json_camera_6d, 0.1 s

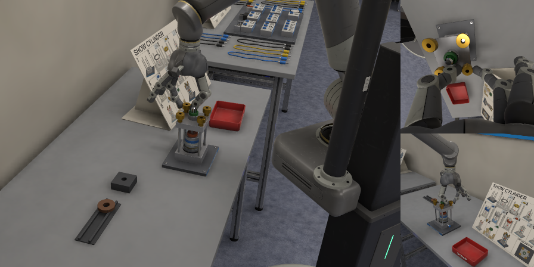R -41 -92 1414, -6 85 52, -90 -27 34, 23, tips 0 -24 176, 30 107 170, 0 22 178, -30 108 170. Base. Camera 824, 6 -86 -51
{"arm": {"position": [-0.041, -0.092, 1.414], "rotation": [-0.432, 0.445, -0.784, -0.900, -0.268, 0.344], "gripper": 0.023, "thumb": [0.000, -0.024, 0.176], "index": [0.030, 0.107, 0.170], "middle": [0.000, 0.022, 0.178], "ring": [-0.030, 0.108, 0.170]}, "base": [0.000, 0.000, 0.000]}

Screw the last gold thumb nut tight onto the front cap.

{"arm": {"position": [-0.041, -0.091, 1.414], "rotation": [-0.432, 0.446, -0.784, -0.900, -0.269, 0.344], "gripper": 0.028, "thumb": [0.000, -0.026, 0.176], "index": [0.030, 0.108, 0.170], "middle": [0.000, 0.025, 0.178], "ring": [-0.030, 0.108, 0.169]}, "base": [0.000, 0.000, 0.000]}
